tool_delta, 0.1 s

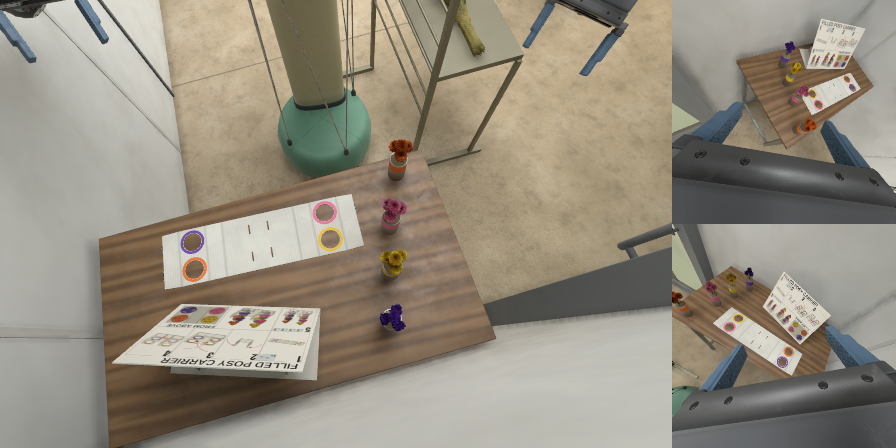R -492 445 481, 40 61 -68, -57 -42 -71, 110. L 382 571 516, -44 67 -60, -88 -17 45, 110. Base. Camera 1059, -7 95 31, 100 7 0

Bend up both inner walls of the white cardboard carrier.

R500500503500499501500 L500500501500500500500
